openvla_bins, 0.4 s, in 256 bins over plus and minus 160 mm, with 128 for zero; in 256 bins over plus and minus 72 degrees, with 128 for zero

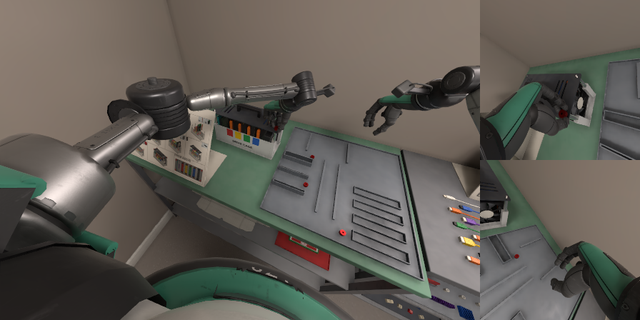R 436 -107 523, 1 65 76, 2 -76 65, 28, tips 15 25 124, 24 68 125, 7 68 125, -10 40 66, -21 39 60. L 141 -129 611, 0 64 77, 29 73 -61, 14, tips 15 -28 125, 25 -54 126, 6 -59 125, -10 -40 66, -21 -39 60. Base. Head 17 49. Camera 571, -1 -64 -77

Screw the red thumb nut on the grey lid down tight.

128 128 128 128 128 128 73 128 128 128 128 128 128 128 128 128 128 128 128 128 128 128 128 129 127 129 184 194 0 129 116 125 127 130 125 128 135 126 128 128 126 129 128 126 128 128 128 128 128
